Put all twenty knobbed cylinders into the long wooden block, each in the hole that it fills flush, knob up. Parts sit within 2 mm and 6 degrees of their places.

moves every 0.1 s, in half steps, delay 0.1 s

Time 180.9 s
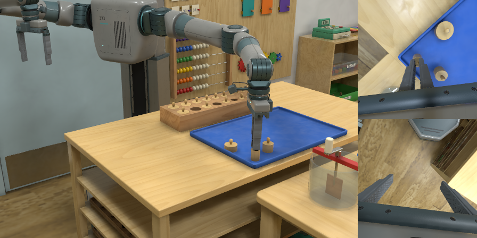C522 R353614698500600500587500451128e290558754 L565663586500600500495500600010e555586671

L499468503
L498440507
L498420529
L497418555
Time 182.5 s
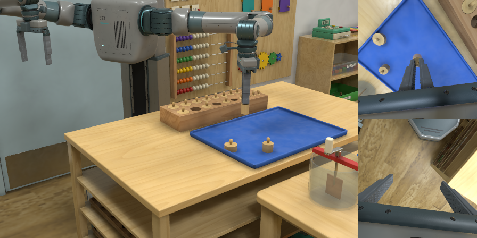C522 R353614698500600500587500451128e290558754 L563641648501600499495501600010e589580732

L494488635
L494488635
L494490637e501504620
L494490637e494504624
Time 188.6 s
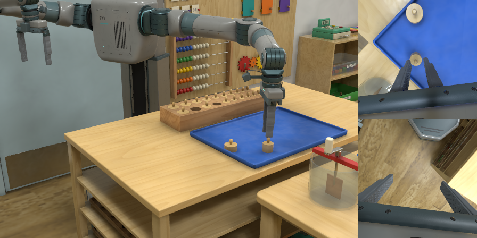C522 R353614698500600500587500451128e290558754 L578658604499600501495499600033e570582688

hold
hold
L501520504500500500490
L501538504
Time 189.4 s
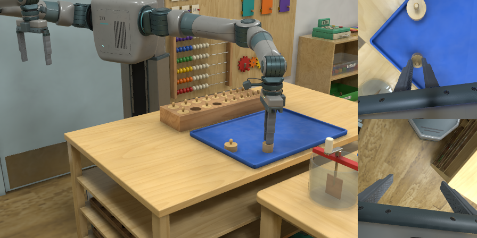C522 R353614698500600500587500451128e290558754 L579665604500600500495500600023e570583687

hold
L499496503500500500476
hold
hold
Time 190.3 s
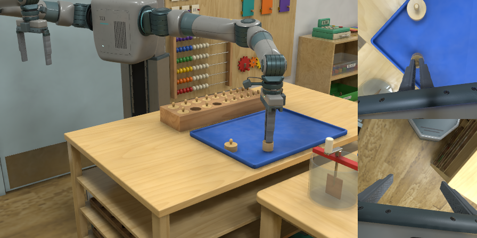C522 R353614698500600500587500451128e290558754 L579662603500600500495500600010e570583688

L472424568
L459442595500500500500
Re501500497 L451460613e552502598
L446472621
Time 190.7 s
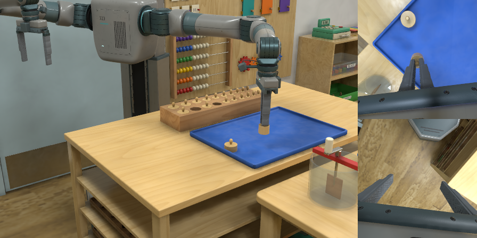C522 R353614698500600500587500451128e290558754 L575649613501600499495501600010e577581699

L445480626
L443482626
L443484626e529506592
L443484626e525506587
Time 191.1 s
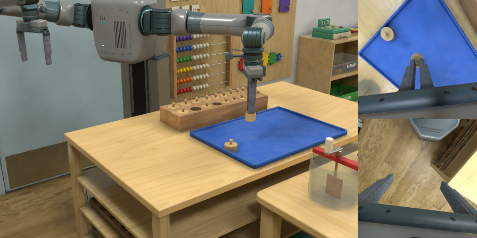C522 R353614698500600500587500451128e290558754 L566645633501600499495501600010e585581717

L445486626e521510590
L446488628
L443488626
L443490626
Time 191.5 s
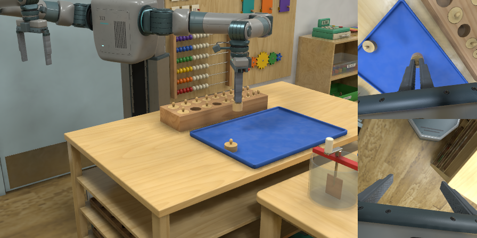C522 R353614698500600500587500451128e290558754 L556643655501600499495501600010e589582734

L443490626e508504583
L444492628e503506580
L448494616e502512574
L457496595
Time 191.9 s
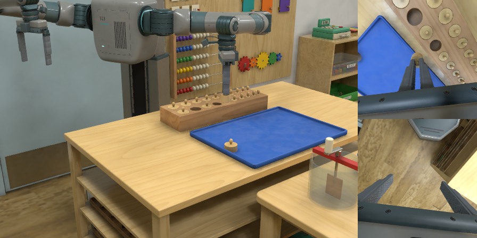C522 R353614698500600500587500451128e291558754 L547641676501600499495501600010e591583749

L471506565
L484514536
L493516515
hold
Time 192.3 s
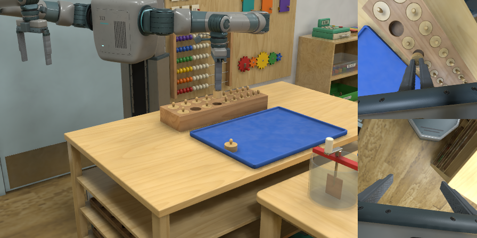C522 R353614698500600500587500451128e291558754 L541643689500600500495500600010e591584758

hold
hold
hold
L501518502
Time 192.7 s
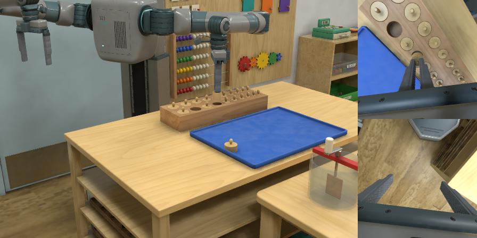C522 R353614698500600500587500451128e290558754 L541644690500600500495500600010e591584758

L501536502
L501542502
L500532504e499512503
L499518503e501510502
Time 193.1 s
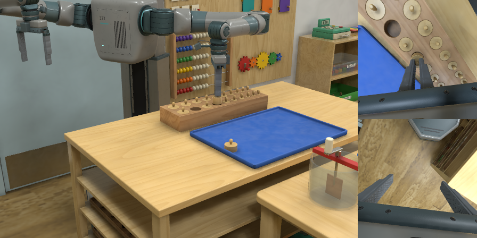C522 R353614698500600500587500451128e291558754 L541649690500600500495500600010e591584758

hold
R499500503
hold
hold
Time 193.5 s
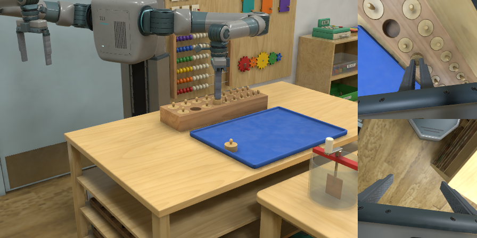C522 R353614698500600500587500451128e291558754 L541651690500600500495500600010e590585759

L499518503
L499538503
L499538503
L501522502
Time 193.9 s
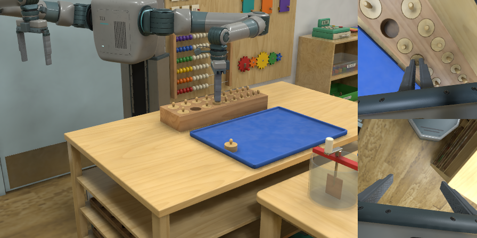C522 R353614698500600500587500451128e291558754 L541655690500600500495500600010e590585758

hold
L501502502500500500510
L501502502500500500508
L499500503
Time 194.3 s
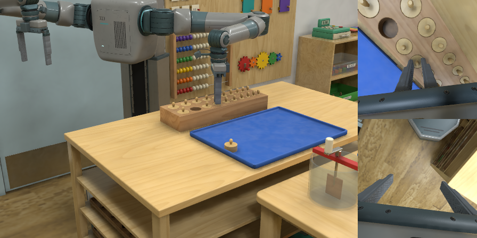C522 R353614698500600500587500451128e291558754 L541657690500600500495500600020e590585759

hold
L499492503
L499468503e499504498
L501440502
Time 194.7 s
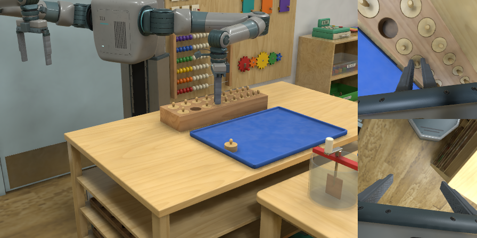C522 R353614698500600500587500451128e291558754 L541657690500600500495500600018e590585759

L499410498
L501398487500500500515e503484475
L502420450e501484435
L505456412e500490404
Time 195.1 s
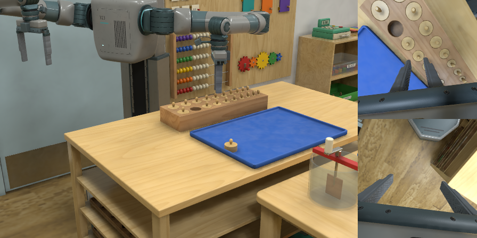C522 R353614698500600500587500451128e290558754 L541641687500600500495500600033e591584755

L506490382e497488386
L508514375e489492382
L508522375e488492389
L507526378e483492393
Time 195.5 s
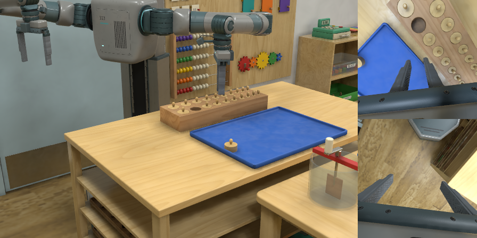C522 R353614698500600500587500451128e291558754 L542641668499600501495499600033e590582740

L507532378e480496396
L508534375e475498396
L508538375e470498398
L509538377e466498400
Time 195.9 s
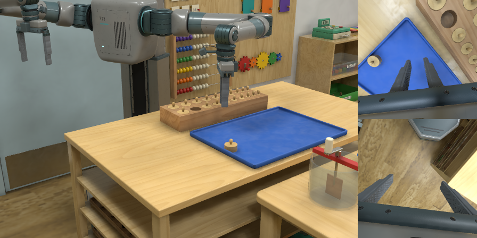C522 R353614698500600500587500451128e290558754 L544647643499600501495499600033e585581717

L509540379
L509540377
L507540378
L506540382
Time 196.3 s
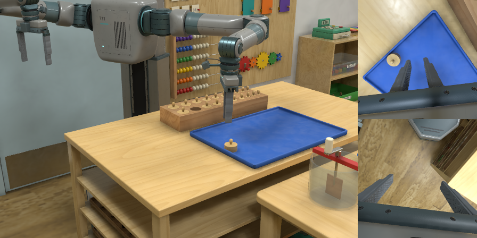C522 R353614698500600500587500451128e290558754 L545654624499600501495498600033e580581704

L507534399
L508528424
L504516456
hold
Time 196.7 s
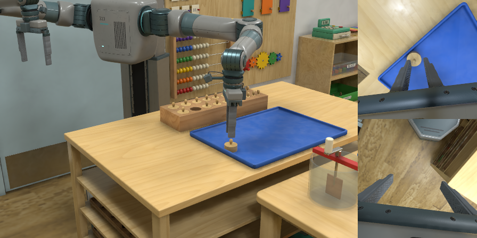C522 R353614698500600500587500451128e290558754 L546660607499600501495499600033e570583688

hold
hold
hold
L501518502499500498490
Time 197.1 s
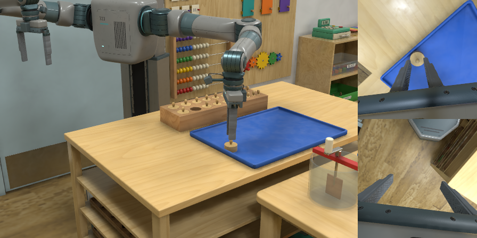C522 R353614698500600500587500451128e290558754 L546661606500600500495500600033e570583688

L501536502
L501536504
L499522503
hold
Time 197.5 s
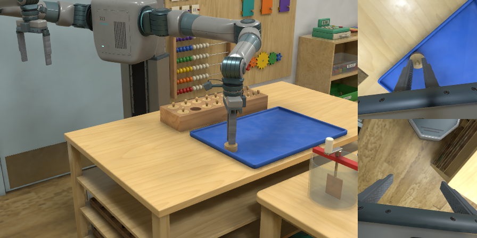C522 R353614698500600500587500451128e290558754 L547666606500600500495500600023e569583687

hold
hold
L499498503498500501476
hold
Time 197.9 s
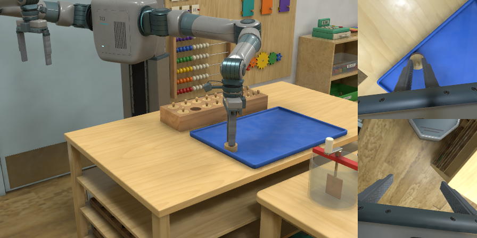C522 R353614698500600500587500451128e290558754 L546667606500600500495500600011e569583687

hold
hold
L501492502
L501470502
L500442504
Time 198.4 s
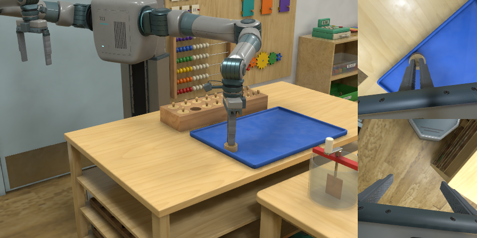C522 R353614698500600500587500451128e290558754 L547667606500600500495500600010e570583687

L493420520500500500500
L483416541
L471428569
L462448591
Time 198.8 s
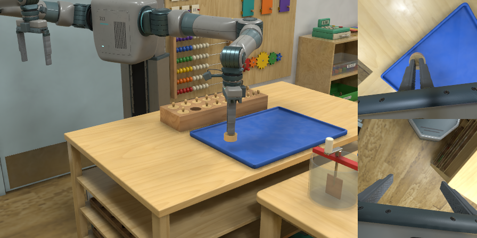C522 R353614698500600500587500451128e290558754 L546655609500600499495501600010e572582690

L455464607
Re499502498 L453474612e534502560
L452478615
L450482615
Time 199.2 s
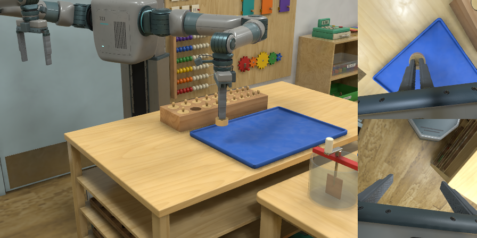C522 R353614698500600500587500451128e290558754 L539648625501600499495501600010e578581701

L450484617
L450486617
L450486617
L450488617e514506544
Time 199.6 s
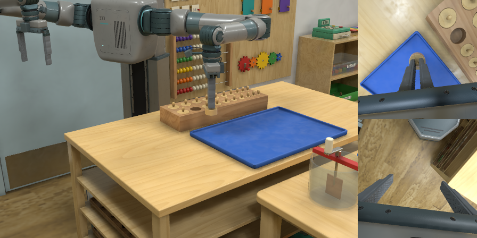C522 R353614698500600500587500451128e290558754 L530645645501600499495501600010e583581712

L450490617e514508542
L453490614e512506538
L460494599e506504526
L467500577
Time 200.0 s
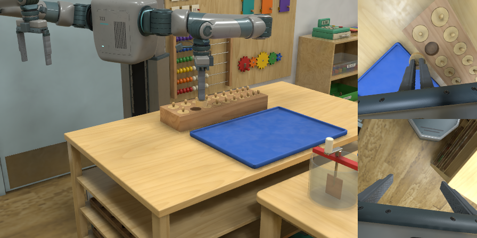C522 R353614698500600500587500451128e290558754 L521643667501600499495501600010e587582722

L479510546
L490516523
hold
hold
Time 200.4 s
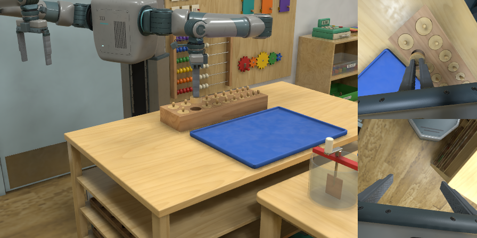C522 R353614698500600500587500451128e290558754 L518645674500600500495500600010e587582723

L499500503
hold
hold
L499516503
L499534503
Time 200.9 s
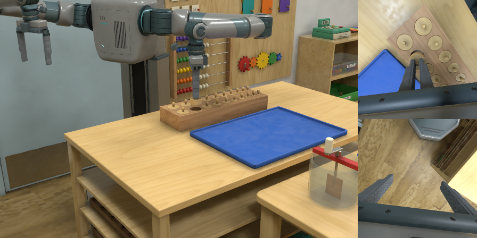C522 R353614698500600500587500451128e290558754 L518646674500600500495500600010e587582723

L499540503
L499534503
hold
L499508503
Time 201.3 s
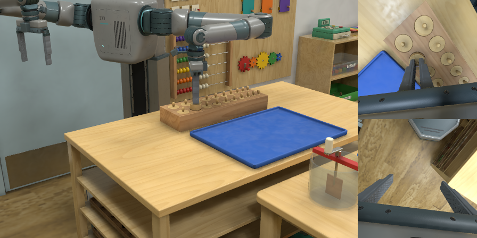C522 R353614698500600500587500451128e290558754 L517653674500600500495500600010e587582723

hold
hold
hold
L501510502
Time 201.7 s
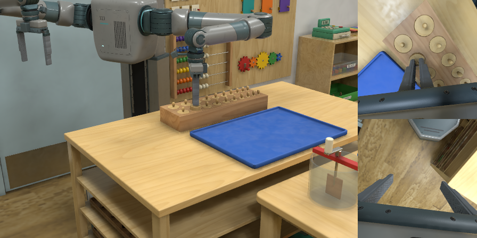C522 R353614698500600500587500451128e290558754 L517653674500600500495500600010e587582723

L501522502
L499522503
L499514503
hold
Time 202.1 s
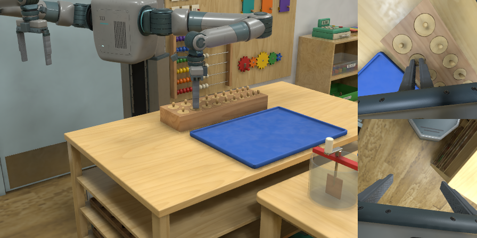C522 R353614698500600500587500451128e290558754 L518657674500600500495500600010e587581723

L499500503500500500510
L499498503500500500508
hold
hold
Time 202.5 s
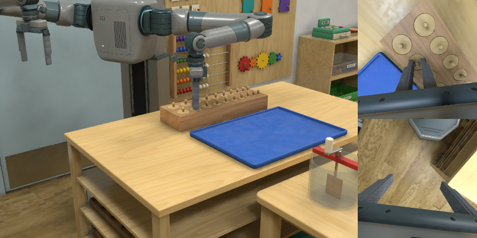C522 R353614698500600500587500451128e290558754 L517657675500600500495500600018e587581723

L501494502
L501470502e501508502
L501438502
L499406503
L499388503500500500540
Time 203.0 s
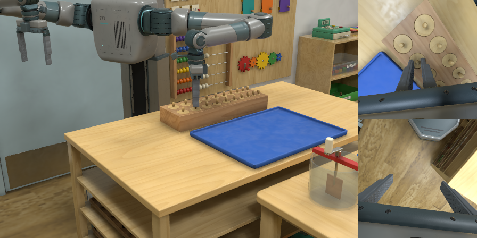C522 R353614698500600500587500451128e290558754 L518653674500600500495500600018e587582724

L499386503500500500540
L499394503500500500540e489504472
L499416503502500499540
L501440502502500499540
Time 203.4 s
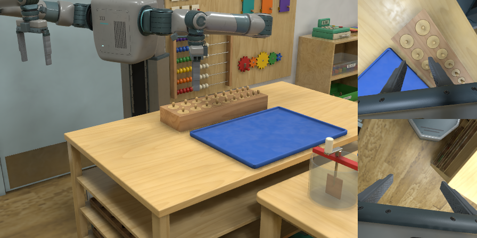C522 R353614698500600500587500451128e290558754 L517632674499600499495501600073e586583721

L499466503502500499540
L499484503
hold
hold
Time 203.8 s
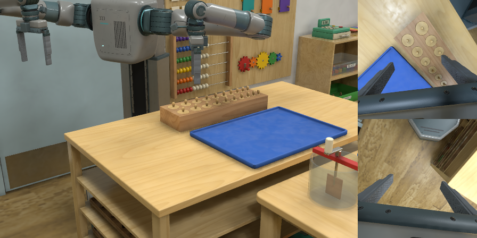C522 R353614698500600500587500451128e290558754 L518626674500600500495500600127e586582719

hold
hold
hold
hold
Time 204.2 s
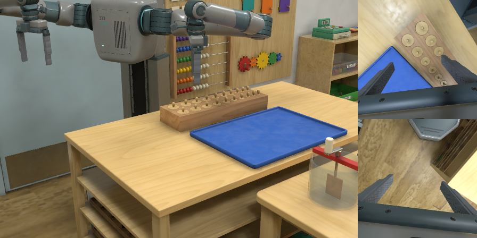C522 R353614698500600500587500451128e290558754 L518626674500600500495500600127e586582719

hold
hold
hold
hold
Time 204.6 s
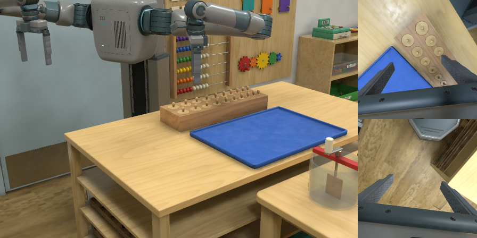C522 R353614698500600500587500451128e290558754 L518626674500600500495500600127e586582719

done
